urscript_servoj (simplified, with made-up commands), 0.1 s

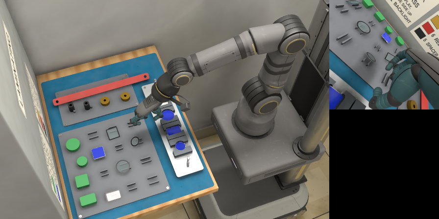R joints 1 -14 -4 123 4 35 -8, 437 -17 865, -1 0 -100, 100 0 -1, 25, tips 13 13 91, 13 65 91, 5 37 62. Torso joints 338. Base. Camera 614 655 1980, -18 -52 -83, -94 33 0
servoj([0.0252, -0.2481, -0.0736, 2.1454, 0.0715, 0.6077, -0.1482])
rq_move(174)
set_thumb([0.013, 0.013, 0.091])
set_index([0.013, 0.065, 0.091])
set_middle([0.005, 0.037, 0.062])
set_torso([0.338])
set_base([0.000, 0.000, 0.0000])

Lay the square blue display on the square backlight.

servoj([0.0111, -0.0033, -0.0394, 1.9031, 0.0515, 0.5954, -0.0843])
rq_move(175)
set_index([0.013, 0.066, 0.092])
set_base([0.000, 0.000, 0.0002])
